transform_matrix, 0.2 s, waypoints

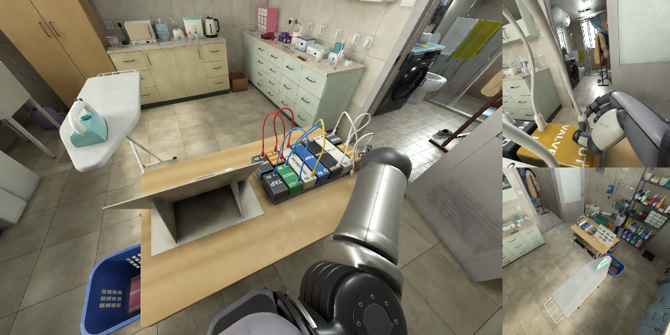R 380 -763 855, 84 -22 -50, -22 -97 6, 4, tips 15 27 90, 16 49 92, 6 38 53, -8 36 47. Base. Head -28 48. Camera 119 -38 1384, 59 -31 -74, -47 -88 0
matrix: 0.497 -0.216 0.840 0.380 -0.057 -0.975 -0.217 -0.763 0.866 0.060 -0.497 0.855; gripper: 0.004; thumb: 0.015 0.027 0.090; index: 0.016 0.049 0.092; middle: 0.006 0.038 0.053; ring: -0.008 0.036 0.047
base: 0.000 0.000 0.000
head: -0.488 0.836

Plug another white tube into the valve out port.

matrix: 0.508 -0.215 0.834 0.377 -0.021 -0.971 -0.237 -0.762 0.861 0.103 -0.498 0.846; gripper: 0.000; thumb: 0.019 0.053 0.073; index: 0.021 0.026 0.072; ring: -0.009 0.036 0.047
head: -0.486 0.836
